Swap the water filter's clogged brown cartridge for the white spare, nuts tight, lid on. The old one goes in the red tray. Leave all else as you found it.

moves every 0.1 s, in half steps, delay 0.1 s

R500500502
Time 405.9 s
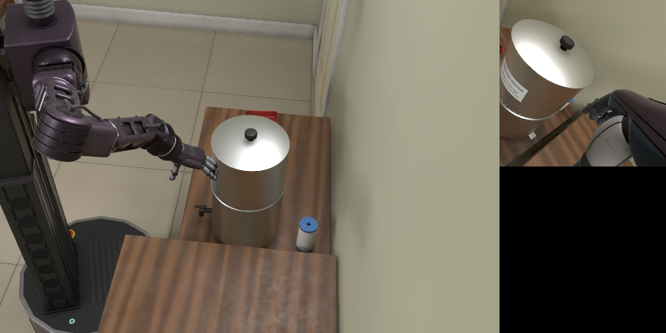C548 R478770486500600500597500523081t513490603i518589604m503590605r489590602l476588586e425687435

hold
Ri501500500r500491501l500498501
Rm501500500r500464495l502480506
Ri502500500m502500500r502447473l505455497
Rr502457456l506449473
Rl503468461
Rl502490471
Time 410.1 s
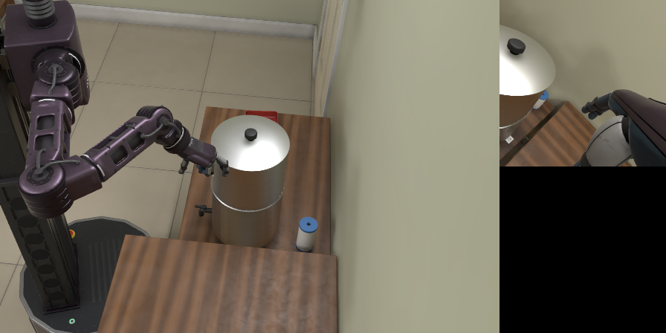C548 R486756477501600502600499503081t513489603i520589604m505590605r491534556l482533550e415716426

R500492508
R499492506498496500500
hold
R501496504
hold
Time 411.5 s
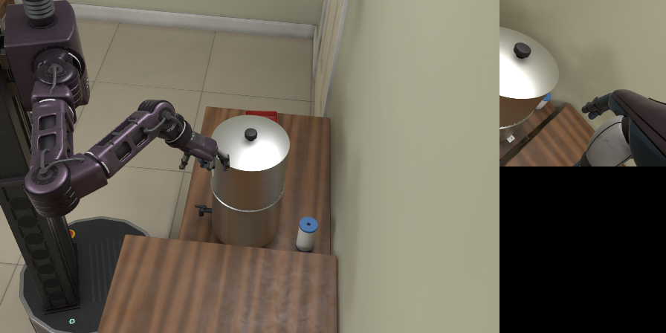C548 R486754478500600500600500507081t513489603i520589604m505590605r491534556l482533550e417716426

B505510494
B510519488
B516528482
B520537477
B524544472
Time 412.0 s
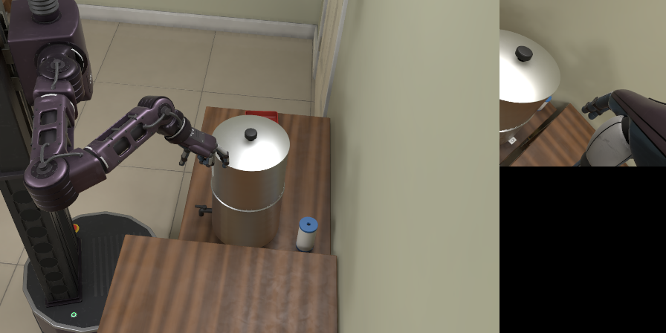C548 R485754482500600500600500504081t513489603i520589604m505590605r491534556l482533550e416716433

B527550468
B531555465
B532557463
B533558463
B533558463
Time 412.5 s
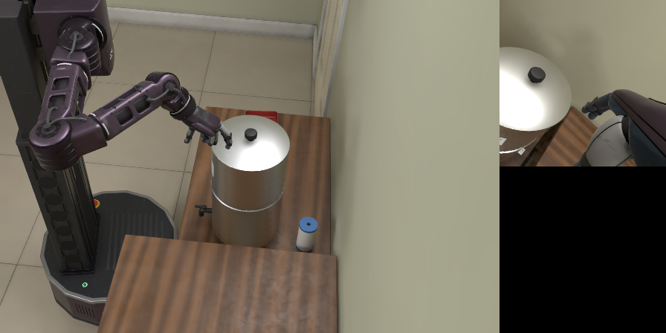C548 R488754500500600500600500491081t513489603i520589604m505590605r491534556l482533550e412716459

B531556464
B529552466
B526548469
B522541474
B518533479
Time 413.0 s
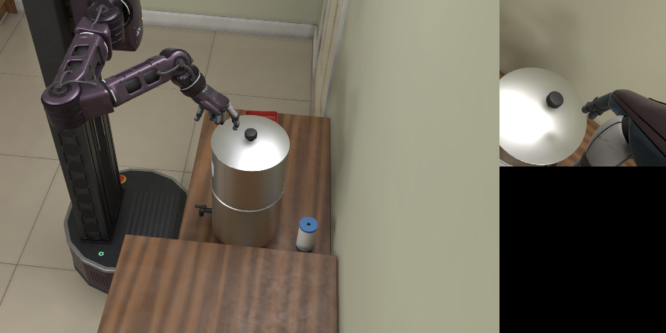C548 R492754518500600500598500478081t513489603i520589604m505590605r491534556l482533550e411716488

B514525484
B508516490
hold
hold
hold
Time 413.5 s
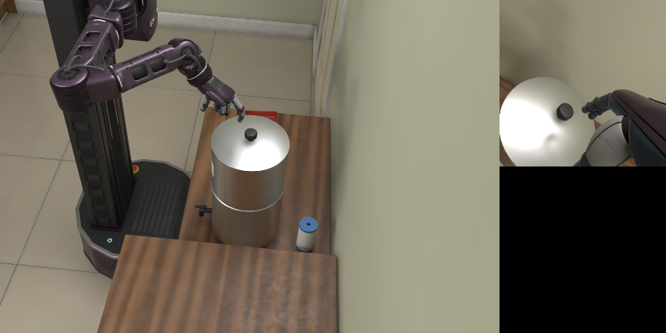C548 R495754525500600500596500473081t513489603i520589604m505590605r491534556l482533550e412716499

hold
hold
hold
hold
hold
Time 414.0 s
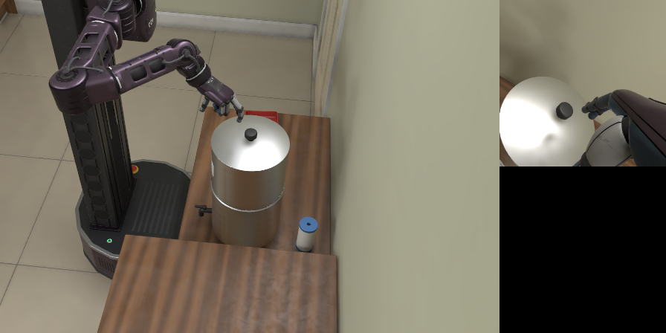C548 R494754525500600500596500473081t513489603i520589604m505590605r491534556l482533550e412716499

R521502499t500505501i500493501m500494500
R544504498t500512501i500485501m500488500
R568508494t500513501m500488500
R580510491t500512500i500489500m500488500
R576510491t500505500i500496500m500495500
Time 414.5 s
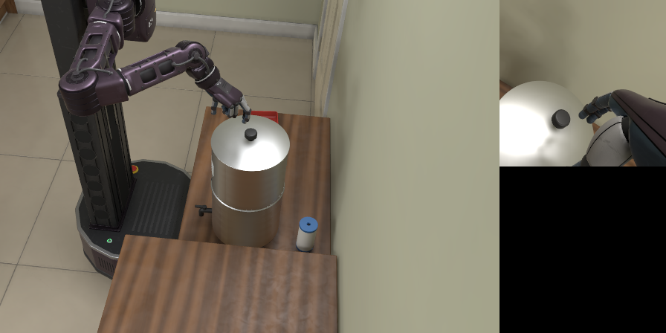C548 R502755523500600500596500473065t513500605i520576605m505579605r491534556l482533550e420717498

R561506494t500506500i500496500m500495500
R534502497t500505500m500498500
R514500500t501519498i499492499m500491498r500500498l500500498
Rt500507500i500496500m500496500r500500499l500500499
Rt500497500i500501500m500499500r500500501l500499500
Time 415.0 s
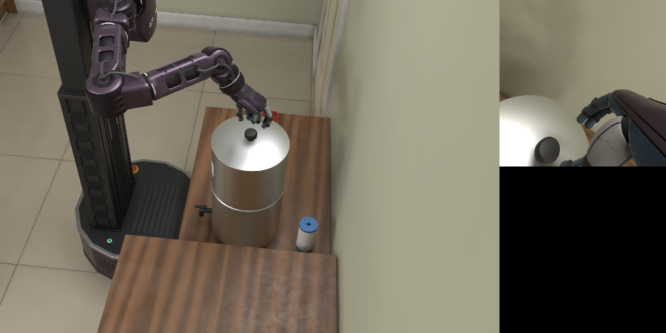C548 R515757521500600500596500473044t513512604i520568605m505570605r491534555l482533550e431718498

Rm500503501r500500501l500500501
Rl500500501
Rm500501500
R499510506
R498528511
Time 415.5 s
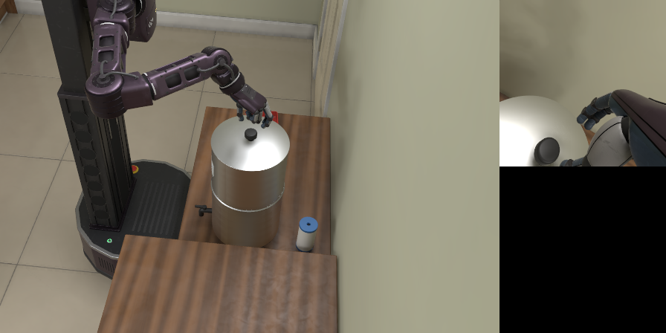C548 R515757521500600500596500473047t513510604i520569605m505570605r492534556l482533550e431718498

R495544515
R495552515
R496552512
R500544507
R499532503
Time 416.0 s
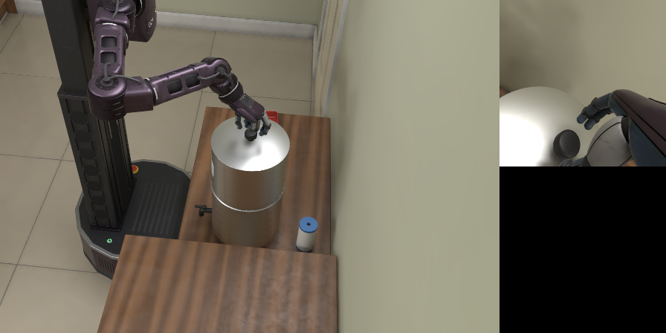C548 R514767524500600500596500473047t513509604i520569605m505570605r492534556l482533550e432720498

hold
hold
R499498503
hold
Rt500507500i500494500m500494500
Rt500513500i500488500m500488500
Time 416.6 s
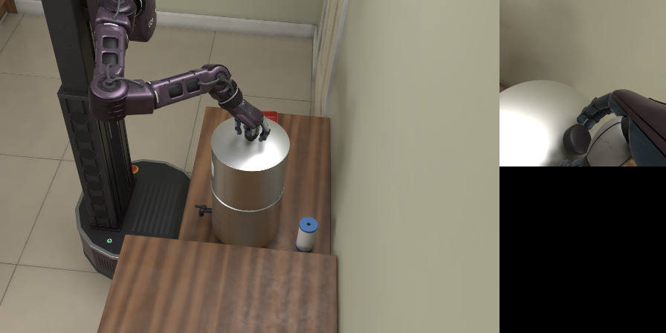C548 R514771524500600500596500473047t513510604i520569605m505570605r492534556l482533550e432721498

Ri500488500m500488500
Rt500511500i500489500m500489500
Rt500506499i500497499m500499499r500500499
Rt502518494i499492497m500494496r500500498l500500498
Rt503530488i498487495m500489494r500500497l501500498
Ri498486495m499488495
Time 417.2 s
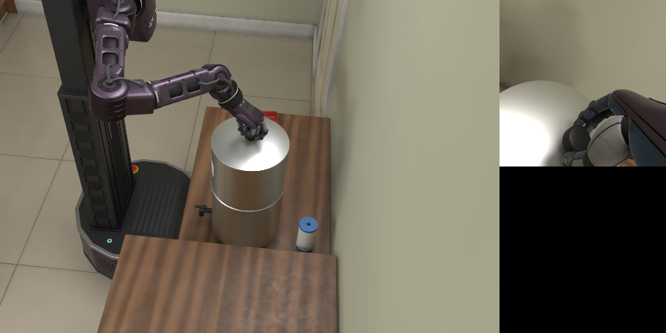C548 R514771524500600500596500473027t513519605i520559605m505559605r492534555l482533550e432721498

Rt503530488i498482495m499485495r500500498l501500498
Rr500500498
Rt503526490i498484496m500486496r500500498l500500498
Rt502521493i498487497m501490497r500500498l500500498
Rr500500498
Rr500500498l500501498
Rr500501498
hold
Re498506501
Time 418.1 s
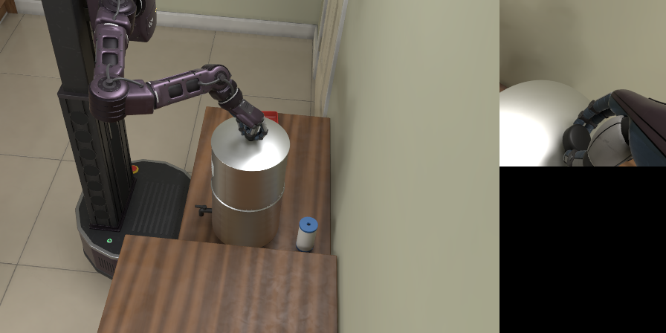C548 R514771524500600500596500473026t513520604i521559605m505559605r492534549l482534544e432721498

Rr500501499l500501499
R499500503
hold
hold
R499474503r500501499
R496450498
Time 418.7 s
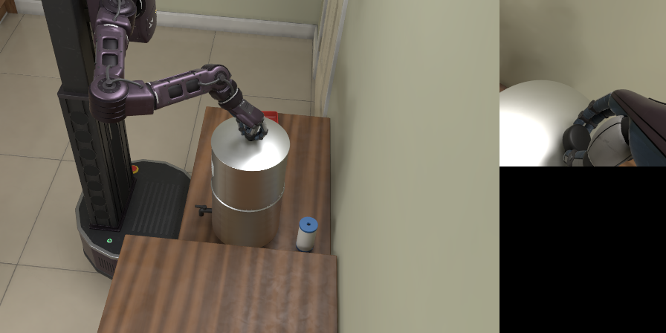C548 R514771524500600500596500473026t513520604i521559605m506558605r492535548l482535543e432721498

R480442470500504500500t502523492i498486496m499489496
R461452440500508500500t503526490i497485495m499488495
R447470415500512500500t503529489i497483495m499486495
R442488407500512500500t503531487i497482494m500486494
R440498403500514500500
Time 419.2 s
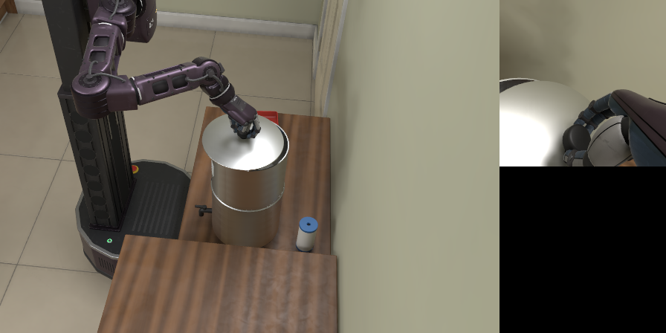C548 R507761513500600500595500469025t513521604i520559605m504558605r492536547l482535543e421718498

R441498405500514500500
R441498405498514501500e445412519
R441500405498514501500e454408521
R437504396498516501500
R438508394497516499500
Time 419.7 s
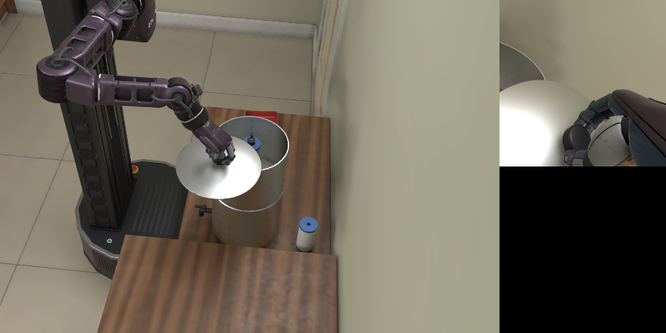C548 R492761489500600501591501458025t513521604i520559605m505558605r492536547l482535543e404706501

R442522404500516500500
R443532408500518500500
R446546413498518501500
R450558420498518501500
R458574432498516501500
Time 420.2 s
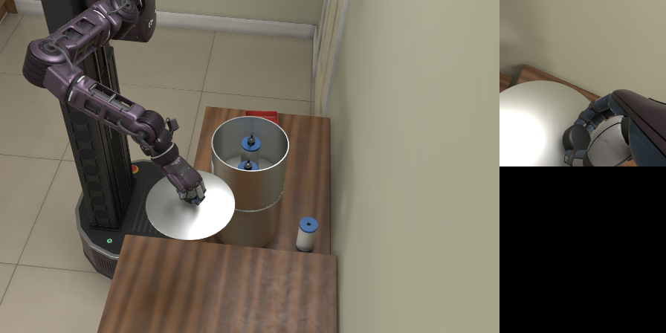C548 R476768464500600500583500445025t513521604i520559605m505558605r492536547l482535543e400702503

R465586442498514501500
R471596455498512501500
R478604466500512500500
R485610477500510500500
R491608487500510500500
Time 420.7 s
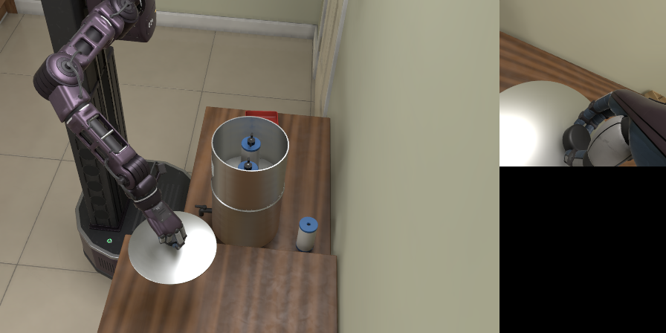C548 R467791449500600500576500435025t513521604i520559605m505558605r492536547l482535543e407710500

R497582495498506501500
R501552502498504501500
R502534506
R501532509500502500500
R502530506500504500500
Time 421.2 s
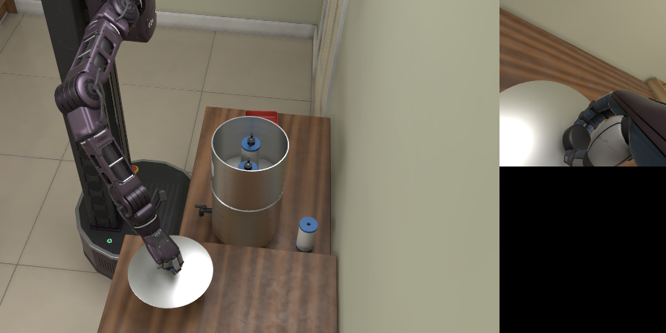C548 R465810446500600500572500431025t513521604i520559605m505558605r492536547l482535543e416720498

R505528504
R504526502
R503524505500502500500e518524502
R498522504
R498520504
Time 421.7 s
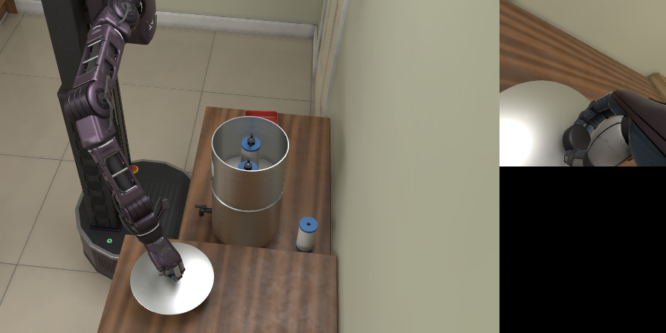C548 R466818446500600500571500429025t513521604i520559605m505558605r492536547l482535543e420726498

R499522506500502500500e514522503
R499516503e504526507
R501518504500502500500
R498528504
R498534504t502530488m500487495
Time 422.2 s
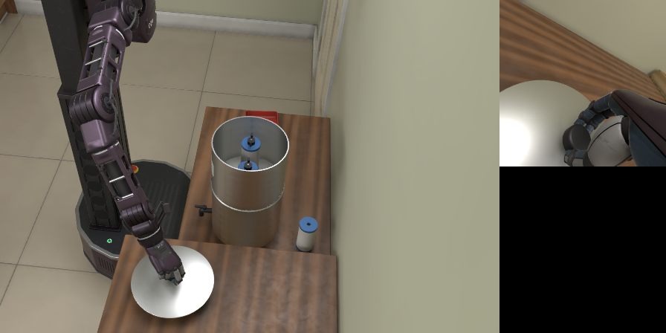C548 R466822446500600500570500428025t513521604i520559605m505558605r492536547l482535543e422729499

R503522501
R501522504
R501512504
R499504503
R501504502500500500500
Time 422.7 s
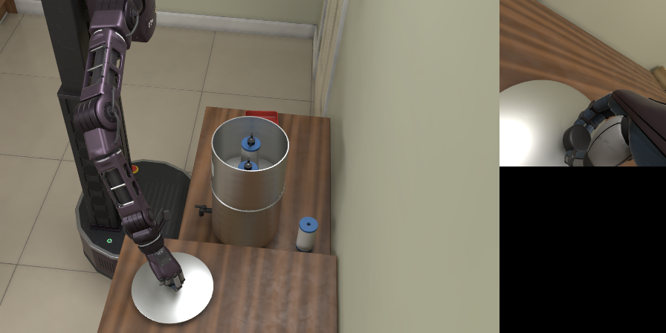C548 R465829446500600500569500428025t512521604i520559605m505558605r492536547l482535543e423737500

hold
hold
Rt501516496i499491498m500493498
R499502503t500501500i500499500m500499500
Rt500498500i500502500m500502500
R499500503t500497500i500504500m500504500
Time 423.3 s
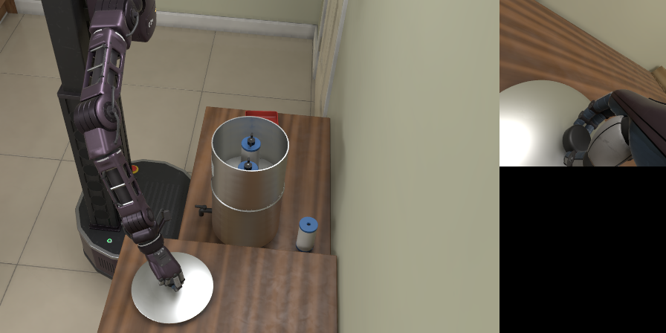C548 R465829446500600500569500428028t512519605i520559605m505559605r492536547l482535543e423737500

Rt500490500i499510500m500511500r500500501l500500501
R501492504t500488499i499513499m500512500r500497503l500500503
R501472504500496500500t500492500i500506500m500507500r500498505l500499503
R502450503500494500500t500498500r500499503l501498505
R503430505500492500500r500500502l501498503
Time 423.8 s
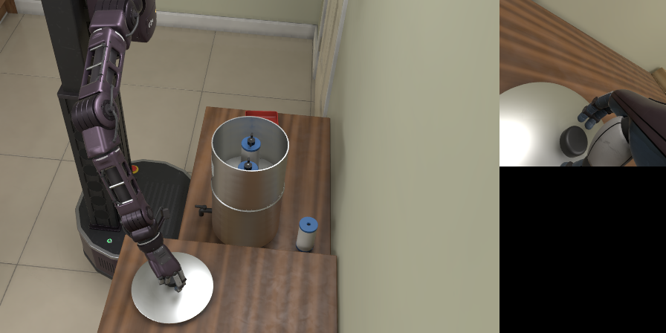C548 R465826446500600500570500429051t512507604i520571605m505571605r492533551l482534546e422735500

R509416511500490500500r500500502
R513404516500488500500l500500502
R514396522500488500500r500500502
R520390530502486499500
R526390540503484501500r500500502
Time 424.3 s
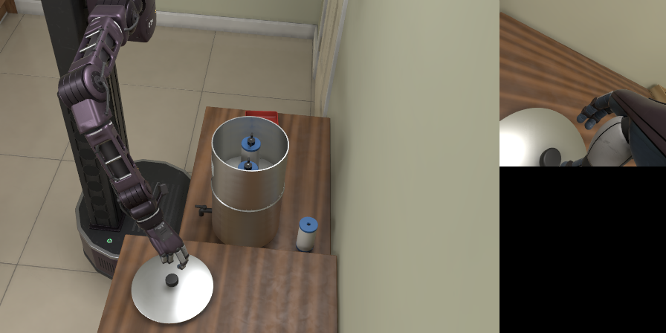C548 R468803450500600499577499436049t512509604i520570605m505570605r492533554l482533550e419714498

R534398549501482502500e495414518
R541406559500480500500
R546416568502478499500
R553428578502476499500
R560440585501474502500
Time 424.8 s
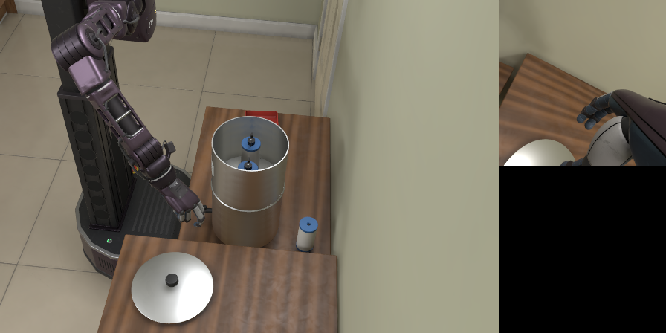C548 R478779463500600500587500450049t512509604i520570605m505570605r492533555l482533550e419691503

R563452590500474500500
R566464593502474499500
R567474595502476499500
R568482597502478499500
R569488598502478499500
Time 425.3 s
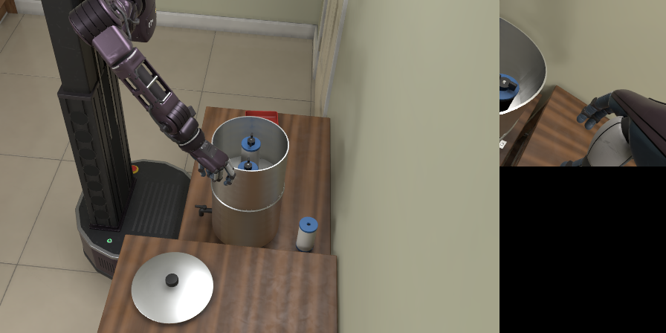C548 R494769486500600500595500470049t512509604i520570605m505570605r492533555l482533550e429677509

R569494598500478500500
R569500598500480500500
R559512588502482499500
R540530562502488499500
R522536534502494499500
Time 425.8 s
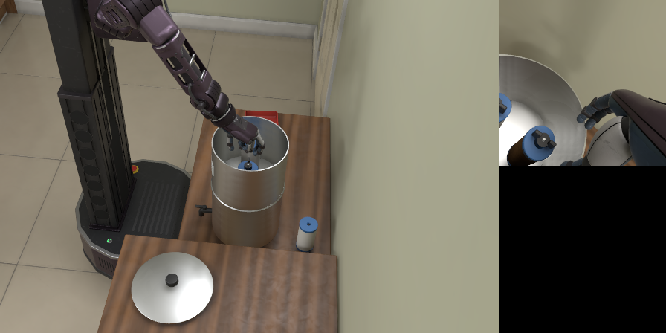C548 R511770509499600500599501487049t512509604i520570605m505570605r492533555l482533550e449671519

R509526513
hold
R499500503
hold
hold
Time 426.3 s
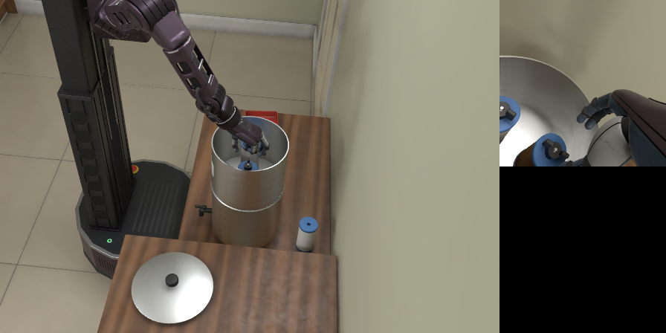C548 R513774512500600500599500489049t512509604i520570605m505570605r492533555l482533550e456674520

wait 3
R497498502
hold
hold
R498498501
hold
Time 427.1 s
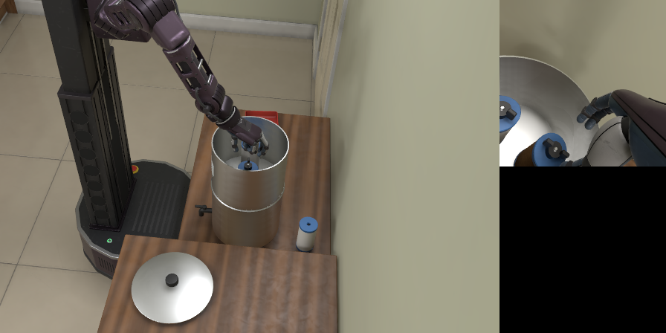C548 R513774512500600500599500489049t512509604i520570605m505570605r492533555l482533550e456674520

hold
hold
Rt511506501i500507499m501502501r500500501
Rt534523496i501522496m500512501r500499511l500499503
Rt545543483i502537487m500533498r497518538l498504522
Rt534557468i502538481m499546488r494561541l490533537
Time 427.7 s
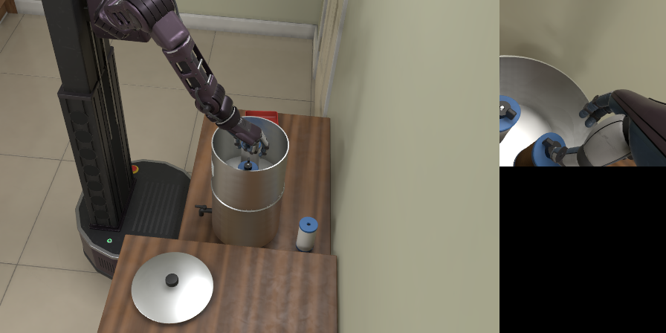C548 R513774512500600500599500489048t536521604i521585604m505578606r492532563l483532552e456674519

Rt501559461i501525484m499539483r493587513l480560523
Rt487540473m499521487r496570488l486564498
Rt491516488i500505495r499532481l495536489
Rt498500500i498496504m499497502r500507493l501511492
Rt499489508i493472519m499471514r501484511l501499501
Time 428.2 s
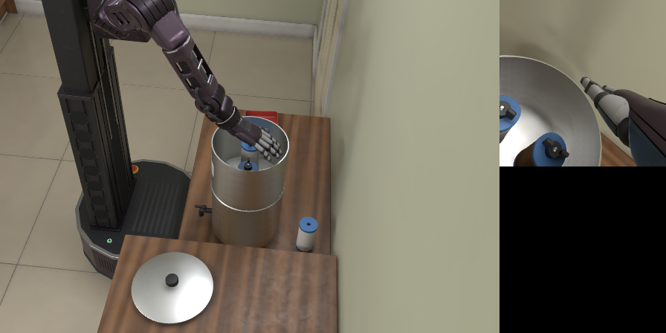C548 R513774512500600500599500489023t551585564i522617585m504624591r485620584l465598577e456674520

Rt491478511i492442523m500430504r503445516l505472511
Rt480468507i495435514m501423475r506420490l512441498
Rt471464496i499451502m502448462r506435461l514441475
Rt479474494m501481467l506465465
Rt488486495m501496485l504491478
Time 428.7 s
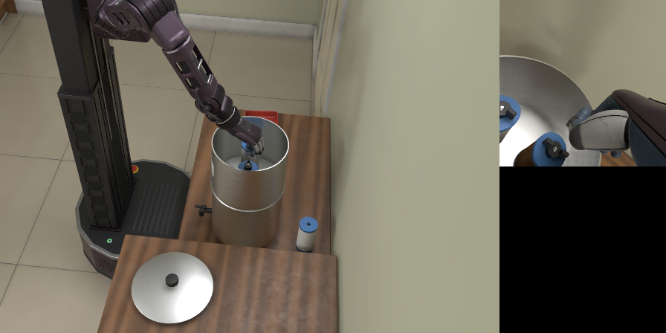C548 R513774512500600500599500489000t527548572i514546606m505538572r491535570l477535567e456674520

Rt495495498i500497499r500499494l503499493
R499500503t498499499r500500496l501500496
R505512504491500501500t499499499
R510524505484498501500t499499499
R510520508487498502500
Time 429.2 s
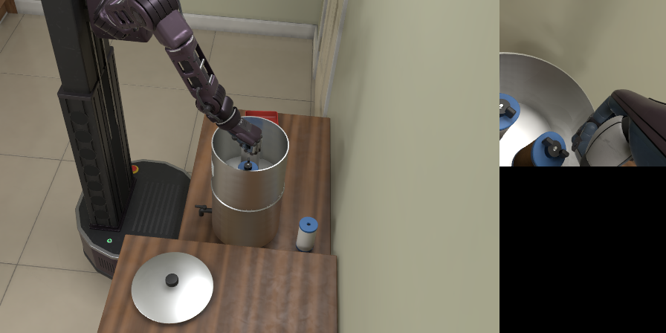C548 R513776512499600497599500489000t520537569i514540605m505536562r492533556l481532551e458673521

R504508507t499500499
hold
hold
Rt499500499
R501500502
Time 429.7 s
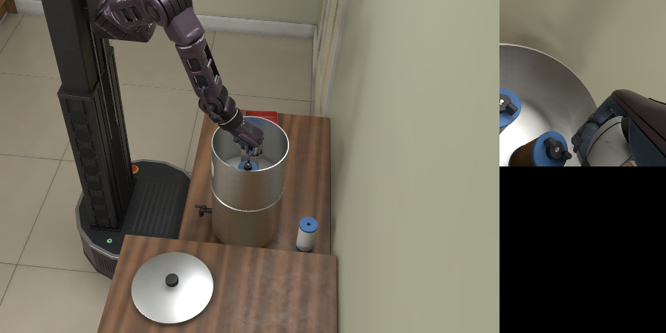C548 R514778512499600493599500489000t519537568i515539604m505536562r492533556l481532550e465674525

Re503500493
R499500503e507498493
Re512496492
Re516496492
Re519494492
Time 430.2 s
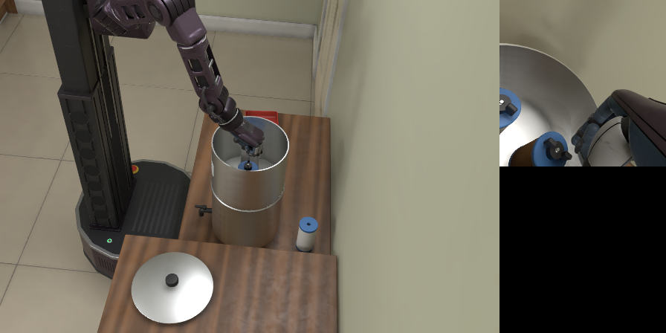C548 R514778512499600493599500490000t518537568i515539604m505536562r492533556l481532550e466673525

Re519494492
Re519496492
Re519496492
Re516496492
Re515496493
